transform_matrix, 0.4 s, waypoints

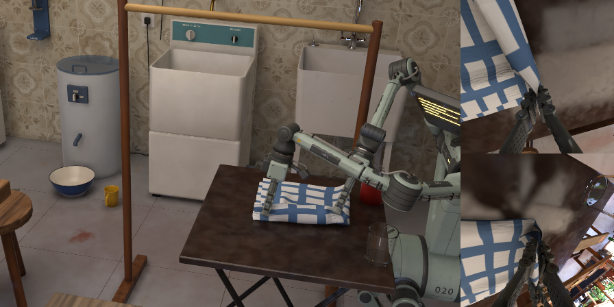R 473 337 826, 30 49 -82, 0 86 51, 4. L 679 374 813, 16 9 -98, 0 100 9, 4. Camera 584 1843 1664, 13 -90 -42, -98 -17 6
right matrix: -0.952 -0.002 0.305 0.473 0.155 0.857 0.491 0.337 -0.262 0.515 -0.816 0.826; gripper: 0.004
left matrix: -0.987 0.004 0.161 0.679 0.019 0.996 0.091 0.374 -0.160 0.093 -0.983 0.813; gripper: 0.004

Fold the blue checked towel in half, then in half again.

right matrix: -0.952 -0.002 0.305 0.474 0.167 0.834 0.526 0.348 -0.255 0.551 -0.794 0.819; gripper: 0.005
left matrix: -0.988 0.004 0.157 0.679 0.021 0.994 0.105 0.390 -0.156 0.107 -0.982 0.803; gripper: 0.006
